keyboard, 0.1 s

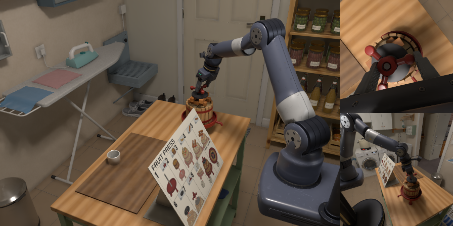R 141 692 1367, -24 94 26, 73 0 68, 64. Base. Camera 942, -2 52 85, 100 3 0

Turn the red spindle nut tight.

> x10
